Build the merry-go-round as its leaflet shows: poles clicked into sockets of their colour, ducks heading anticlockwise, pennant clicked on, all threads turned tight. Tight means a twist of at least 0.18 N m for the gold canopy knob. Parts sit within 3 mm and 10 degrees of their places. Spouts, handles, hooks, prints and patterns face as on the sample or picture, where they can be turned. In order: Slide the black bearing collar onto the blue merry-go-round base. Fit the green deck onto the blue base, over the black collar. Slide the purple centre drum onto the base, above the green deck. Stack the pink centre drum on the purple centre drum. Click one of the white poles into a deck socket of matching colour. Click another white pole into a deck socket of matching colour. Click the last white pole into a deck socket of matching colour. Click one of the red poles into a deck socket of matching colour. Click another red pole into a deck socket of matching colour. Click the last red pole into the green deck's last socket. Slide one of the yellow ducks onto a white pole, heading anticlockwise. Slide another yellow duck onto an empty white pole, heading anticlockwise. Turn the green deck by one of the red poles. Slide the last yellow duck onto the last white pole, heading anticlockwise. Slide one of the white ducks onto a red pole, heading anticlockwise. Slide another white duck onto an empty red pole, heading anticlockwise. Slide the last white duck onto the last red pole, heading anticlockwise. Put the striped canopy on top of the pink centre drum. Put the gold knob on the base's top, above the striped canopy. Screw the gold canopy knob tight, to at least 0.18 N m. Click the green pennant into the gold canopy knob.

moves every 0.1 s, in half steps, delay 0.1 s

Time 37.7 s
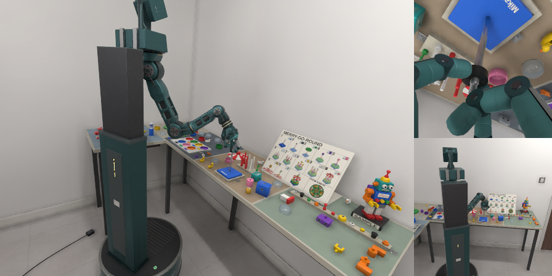C518 R542608522521595524428499570029t500478644i481489599m478512654e462586529

R499524498506500478500
R498530501505500481500
R498538501503500485500
R500552500503500490500
R500564500
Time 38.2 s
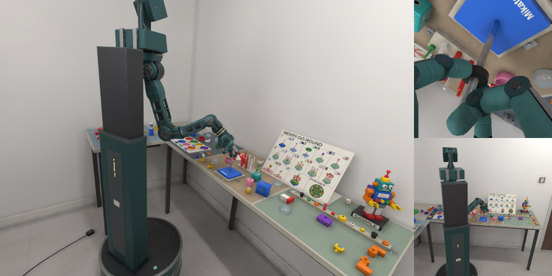C518 R542617522537589528429508570029t500478644i481489599m478512654e449591530

R500570500
R500570500
R500568500
R499560498
R500544500
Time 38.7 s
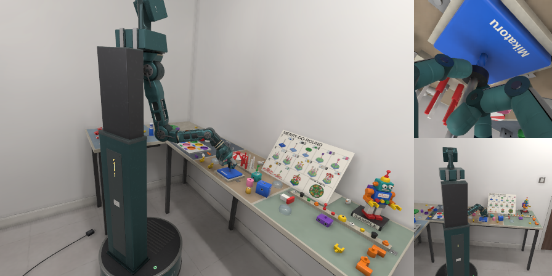C518 R542637522538588529429508569029t500478644i481489599m478512654e443592531

R500530500
R500514500
hold
hold
Rt500488504m495503500
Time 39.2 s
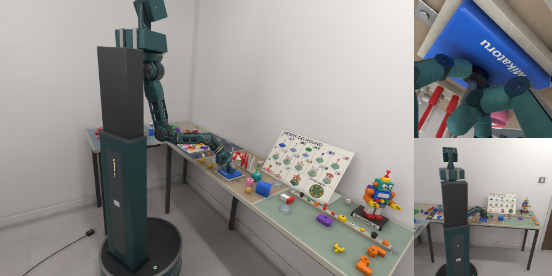C518 R542640522538588528429508570029t500478644i481489599m478512654e443592531

Rm496502499
Rt500488503m496502499
Rt500491501m496502499
Rt500493499m494503500
Rt500494499m493504501
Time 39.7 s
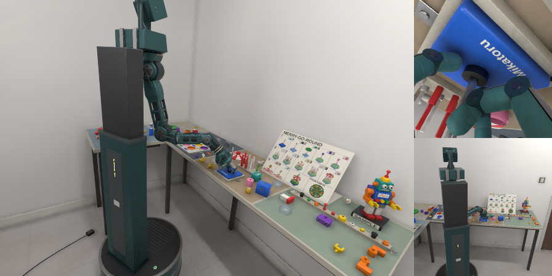C518 R542640522538588528429508570041t500465647i481489599m474515653e443592531

Rt500494499
Rt500494498m497502500
Rt500496499
Rt500500501m499501499
Rt500502501
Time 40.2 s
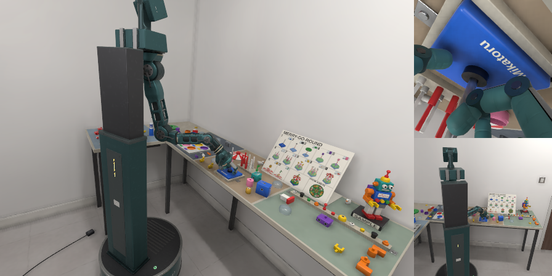C518 R542641522538588528429508570051t500458646i481489599m467519653e443592531

Rt500503501
R499496498
R490482497t500501500
R478462494
R467444493
R459436494
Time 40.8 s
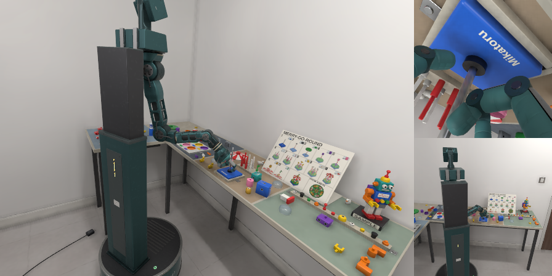C518 R538633521538588528429508570050t500460646i481489599m467519653e440593532

R452450507500494500500
R444470526501486502500
R434488546500478503500
R427500562500472500500
R423508570500470500500
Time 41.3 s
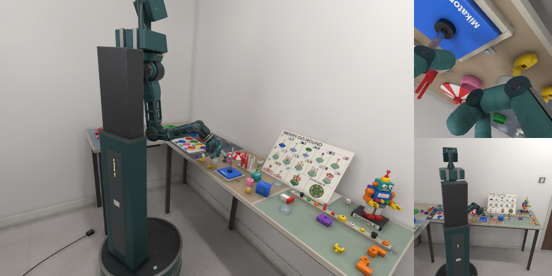C518 R524625528534588532421508561050t500460646i481489599m467519653e430594534

R422510569501470502500
R423510570501470502500
R424510569502470499500
R429510565502472499500
R436508558501476502500
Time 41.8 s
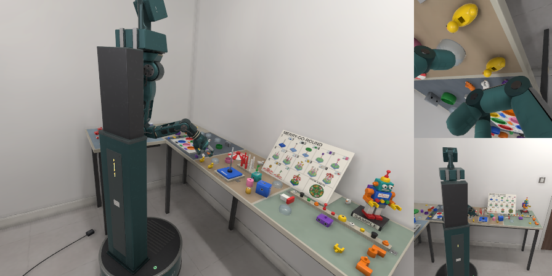C518 R502628547524588540407509536050t500460646i481489599m467519653e410592537

R452506545501482502500
R468506530501486502500
R484504515
hold
hold
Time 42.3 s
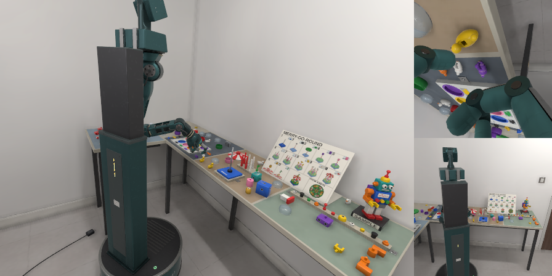C518 R492629556518588543403508524050t500460646i481489599m467519653e400590535

hold
B506500500
B516500500
B528500500
B538500500
B547500500
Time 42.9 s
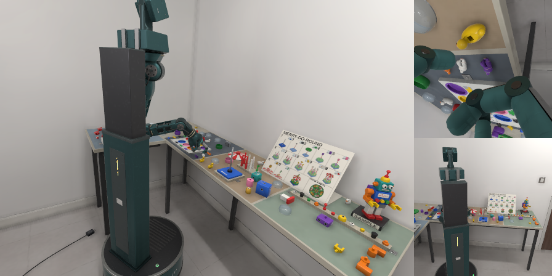C518 R495629560518588544403508524050t500460646i481489599m467519653e403590540

B555500500
B561500500
B564500500
B565500500
B565500500
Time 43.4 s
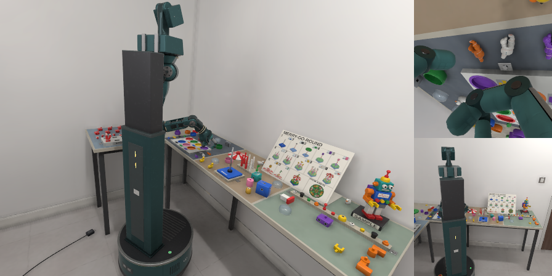C518 R512629587518588543403508524050t500460646i481489599m467519653e419590566

B563500501
B558500501
B551500500
B543500500
R498498497502500499500 B534500500
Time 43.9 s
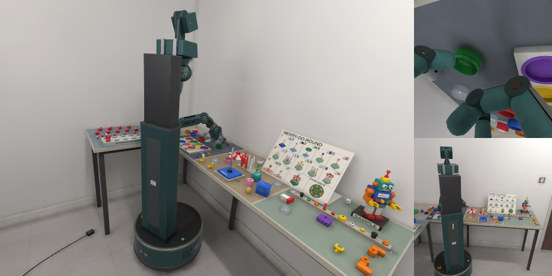C518 R529629615517589543403507524050t500460646i481489599m467519653e436590594

B523500500
B511500500
hold
hold
hold
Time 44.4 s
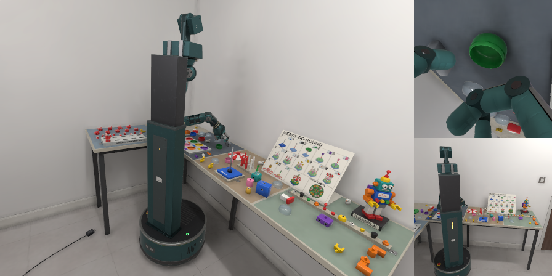C518 R535629625518588543403508524050t500460646i481489599m467519653e442590603

hold
hold
R499498518500488500500
R494494535500476500500
R490490556500462500500
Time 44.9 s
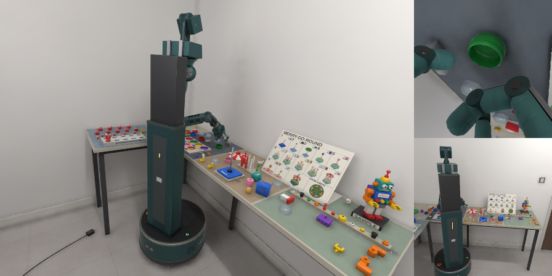C518 R534629626516588544402508521050t500460646i481489599m467519653e442590603

R485488575500454500500
R476490590500452500500
R468490596501454502500
R458492599503456500500
R446494597503460500500
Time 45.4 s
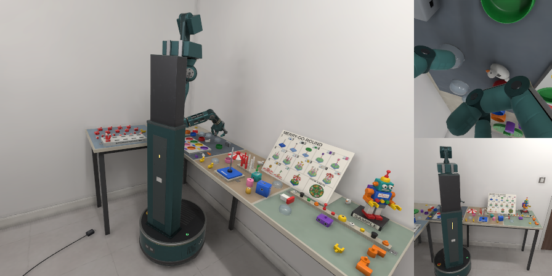C518 R527626649496588546403508477050t500460646i481489599m467519653e452592597

R435496599502466499500
R426498598500472500500
R418502594501476502500
R410504590503480500500
R405506586503486500500
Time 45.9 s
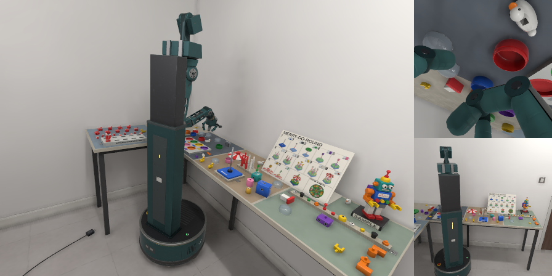C518 R507626675483589543414508450050t500460646i481489599m467519653e460593593

R401504584501490502500
R400504583501490502500
R399506581501490502500
R399506581501490502500
R397506582501490502500
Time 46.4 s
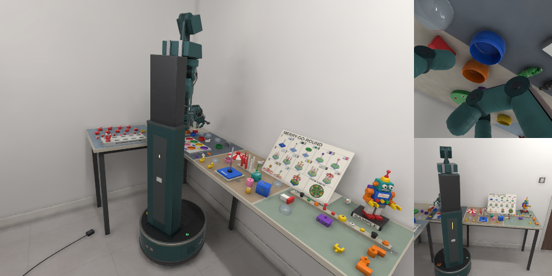C518 R483627695479588542419508442050t500460646i481489599m467519653e466594599

R397506580501490502500
R397506580501490502500
R397506580500490500500
R397506580500490500500
R399508578501490502500
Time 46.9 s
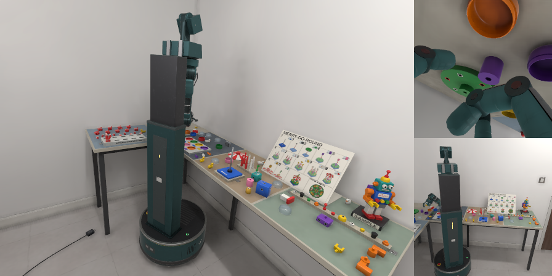C518 R454629718475588540424508435050t500460646i481489599m467519653e465592619

R399508578501490502500
R402508573503490500500
R410510567502492499500
R432510553500494500500
R454506536
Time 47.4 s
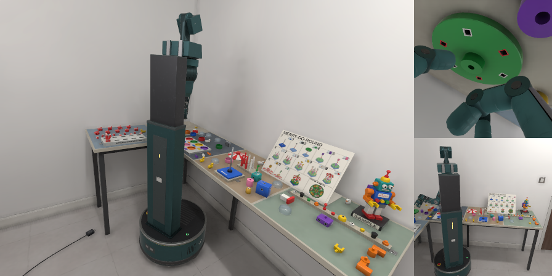C518 R427632738472588538431509429050t500460646i481489599m467519653e454584641

R479504516501498502500
R495500504
hold
hold
R500504500499514498500t500498501
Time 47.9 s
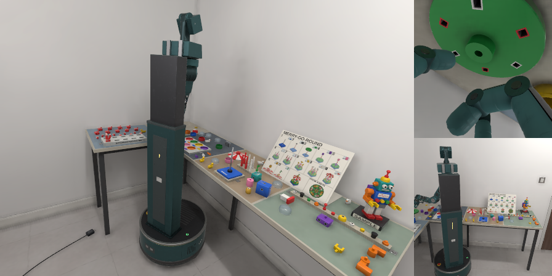C518 R421633743471588538432508427050t500460646i481489599m467519653e450580647

R497508502499528498500
R495512504500536500500
R497516502500538500500
R497528502500528500500
R498540501499516498500
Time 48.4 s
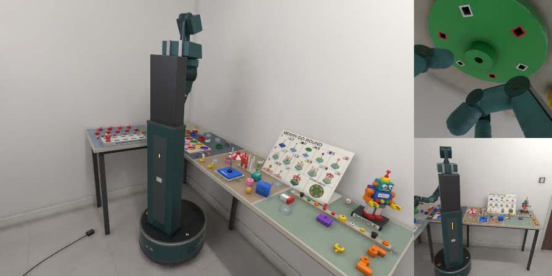C518 R420635744481588543416508446051t500458647i481489599m467519653e445576650

R500538500
R500528500
hold
R500504500
Rt500502499
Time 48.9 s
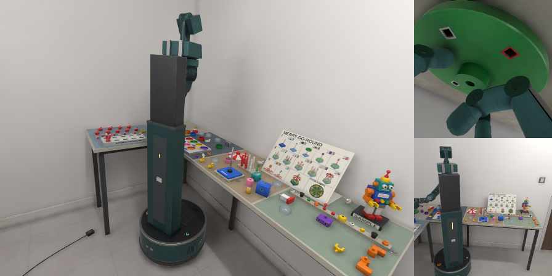C518 R420643744484588544413509452051t500458647i481489599m467519653e442572654

Rt500504498
Rt500503497
Rt500502498
Rt500511499m511494500
Rt500515500
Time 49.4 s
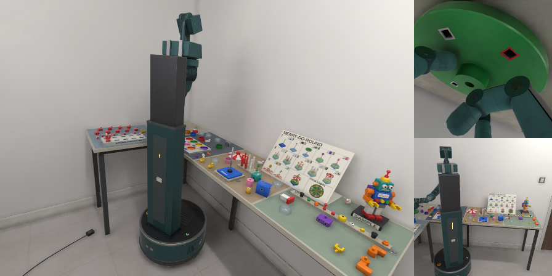C518 R420644744484588544413509452049t500462644i481489599m467519653e442572654

Rt500513501
Rt500506501
Rt500508498m505497499
Rt500510495m509495498
Rm512493496
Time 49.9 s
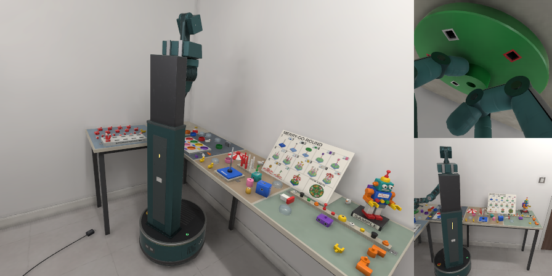C518 R420643744484588544413509452034t500475645i481489599m474515654e442572654

Rt500508495m515491494
Rt500507495m518489492
Rt500506495
hold
hold
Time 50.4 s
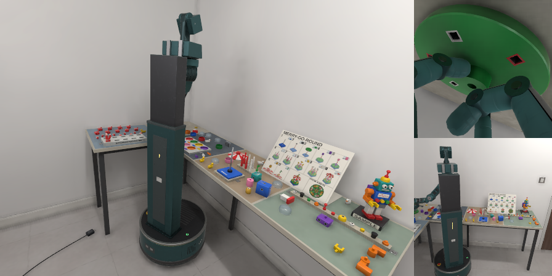C518 R420644744484588544413508452033t500476643i481489599m475515653e442572654

R502484499
R502468499
R500462500
R500466500
R500480500
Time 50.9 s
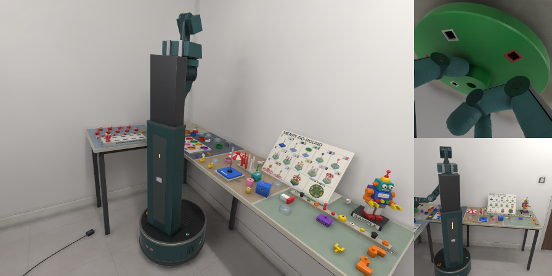C518 R420638744484588544413508452033t500475643i481489599m476514653e443574652

hold
hold
R514482492501504502500
R532462480501506502500
R555446463500510500500
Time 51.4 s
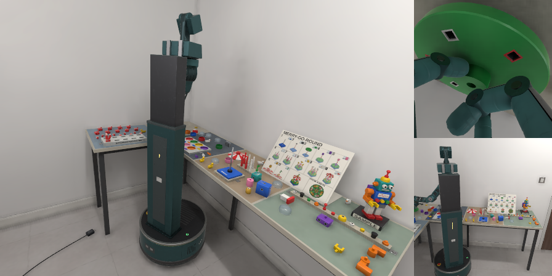C518 R422633743485588545412508454033t500475643i481489599m476514653e445578648

R572440449500514500500
R587446435500514500500
R594456429500514500500
R598468427499516498500
R601474424499516498500
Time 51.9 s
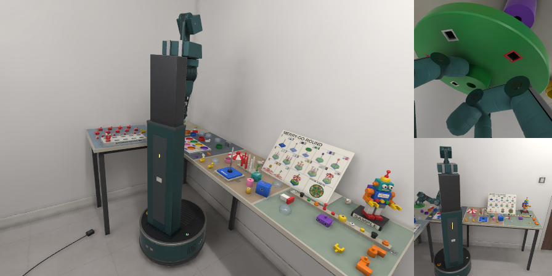C518 R441620729489588546407508463033t500475643i481489599m476514653e455586636

R600480423500514500500
R601484422500514500500
R600486420499514498500
R600488420499514498500
R600490420500514500500
